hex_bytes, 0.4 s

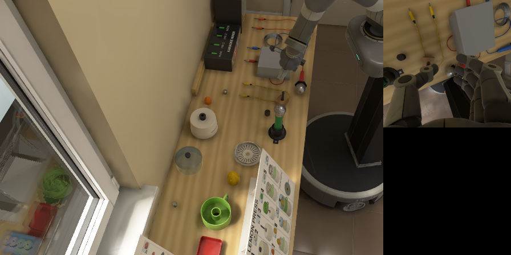R 291 1412 1276, -4 95 30, 56 -22 80, 38, tips 0 -33 176, 30 29 178, 0 29 178, -30 29 178. Base. Camera 1595, -9 82 57, 99 11 0

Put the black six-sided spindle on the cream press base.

7045D38D6907B4B972C018008007F3800800800800800800800800800800800800
